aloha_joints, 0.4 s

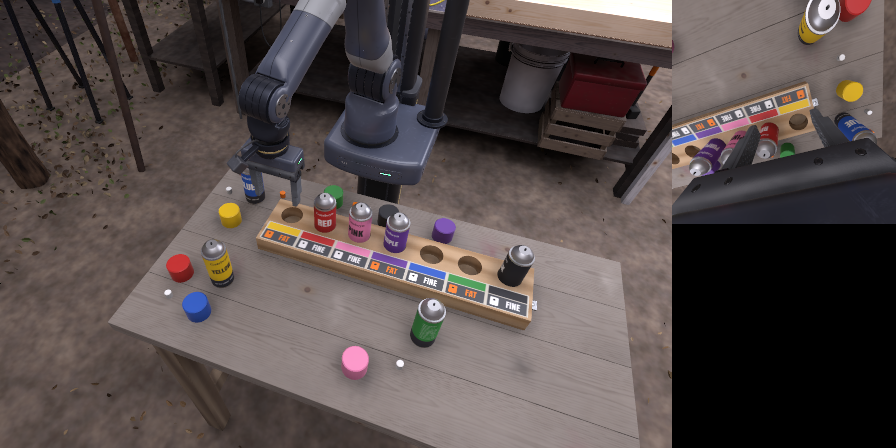R joints 10 27 90 0 63 -10, 479 -70 201, 0 0 -100, 1 -100 0, 74. Torso joints 554. Base. Camera 1019 262 820, -62 -23 -75, -37 93 2
[0.167, 0.477, 1.573, 0.001, 1.096, -0.173, 0.67, 0.554, 0.000, 0.000, 0.000]

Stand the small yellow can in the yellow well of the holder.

[0.254, 0.672, 1.255, -0.002, 1.214, -0.259, 0.67, 0.554, 0.000, 0.000, 0.000]
